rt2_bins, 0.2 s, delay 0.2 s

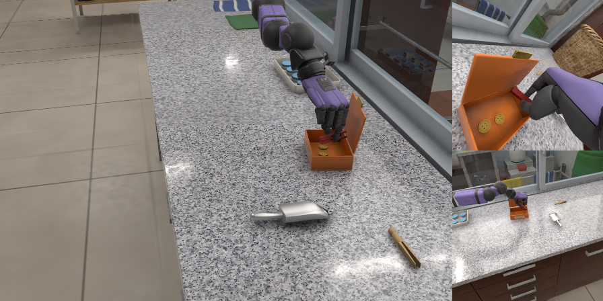R 489 22 1000, 15 -2 -99, 93 34 13, 0, tips 16 39 121, 16 60 122, 7 32 70, -8 29 64, -17 31 57. Base. Camera 1412 -404 1564, -84 16 -52, 20 98 -2

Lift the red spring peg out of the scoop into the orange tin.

0 128 127 111 128 128 128 255 128 128 128 128 128 128 128 128 128 128 128 128 128 128 128 128 128 128
